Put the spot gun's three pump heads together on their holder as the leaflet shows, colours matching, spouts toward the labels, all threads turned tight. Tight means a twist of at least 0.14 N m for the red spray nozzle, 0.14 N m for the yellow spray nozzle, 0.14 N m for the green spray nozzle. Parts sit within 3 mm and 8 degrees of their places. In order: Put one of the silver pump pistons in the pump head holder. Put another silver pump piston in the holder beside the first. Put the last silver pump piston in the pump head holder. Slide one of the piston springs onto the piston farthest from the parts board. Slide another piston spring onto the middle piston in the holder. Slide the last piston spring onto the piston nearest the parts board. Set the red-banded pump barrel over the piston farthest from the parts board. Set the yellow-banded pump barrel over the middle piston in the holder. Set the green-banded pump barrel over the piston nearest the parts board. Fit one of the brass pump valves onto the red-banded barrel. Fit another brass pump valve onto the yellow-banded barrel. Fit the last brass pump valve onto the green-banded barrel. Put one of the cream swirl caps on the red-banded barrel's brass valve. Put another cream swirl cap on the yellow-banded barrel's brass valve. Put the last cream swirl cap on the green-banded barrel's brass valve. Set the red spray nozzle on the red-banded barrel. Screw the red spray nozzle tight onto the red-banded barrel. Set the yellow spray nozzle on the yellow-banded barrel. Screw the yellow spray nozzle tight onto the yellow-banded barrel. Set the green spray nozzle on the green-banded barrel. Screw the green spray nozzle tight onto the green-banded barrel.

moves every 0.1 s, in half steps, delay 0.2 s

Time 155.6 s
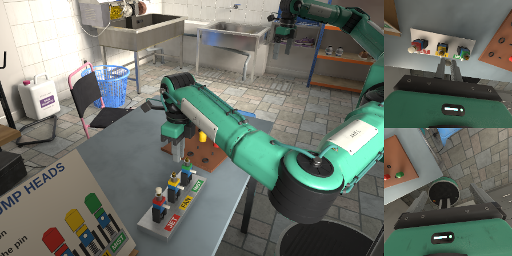C530 R606585565500600500566500575110e692548594 L493620408499600500543501590015e552578338

L502518498
L502508502
hold
hold
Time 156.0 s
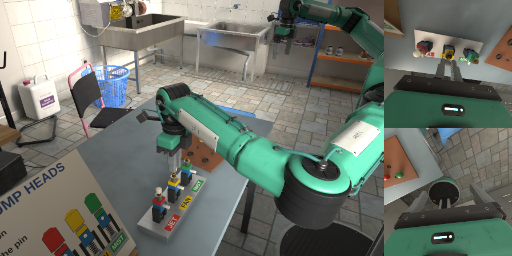C530 R606585565500600500566500575110e692548594 L492626405499600499543501590015e554578336

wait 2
L504496501
hold
L504498501
hold
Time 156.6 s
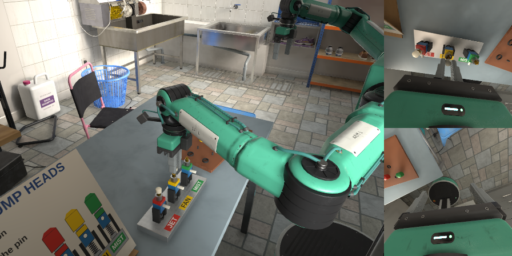C530 R606585565500600500566500575110e692548594 L492626405499600499543501590015e554578336

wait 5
L500502502
L498506502
L498508502
L502508502
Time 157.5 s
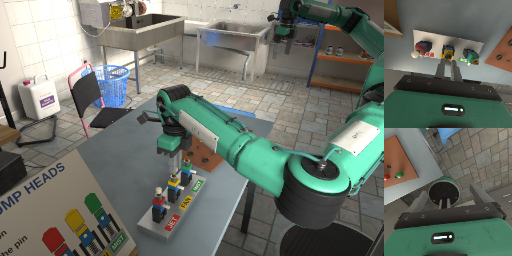C530 R606585565500600500566500575110e692548594 L492627405499600499543501590015e553578336

L504508499
L502506500
hold
hold
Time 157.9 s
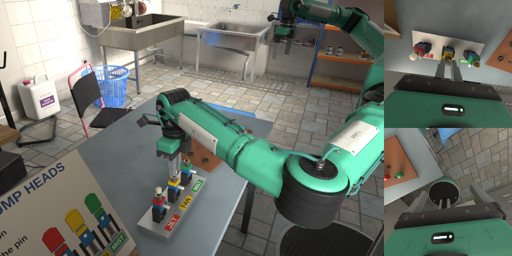C530 R606585565500600500566500575110e692548594 L492630405499600499543501590015e553578337

hold
L504498499500500500511
hold
hold
